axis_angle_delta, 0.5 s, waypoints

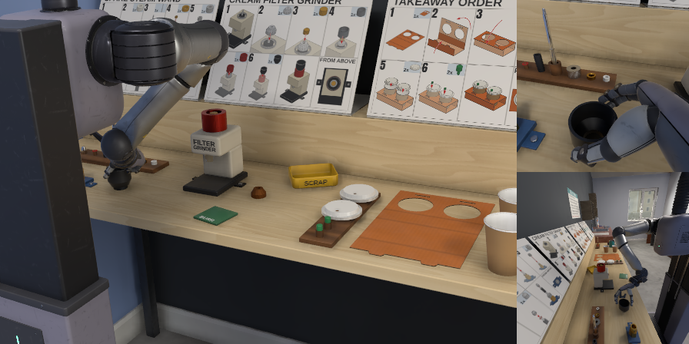R 349 184 47, 14 70 -71, 98 -19 0, 64, tips 13 1 105, 20 78 105, 5 77 105, -8 34 56. Base. Camera -827 -889 603, 81 47 -35, 49 -87 -5

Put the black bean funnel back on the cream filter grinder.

position: 0.0 0.1 -0.2; gripper: 5.2; thumb: 0.0 0.2 0.0; index: 0.0 -1.2 0.0; middle: 0.0 -0.4 0.0; ring: 0.0 0.0 0.0
base: 0.0 0.0 0.0
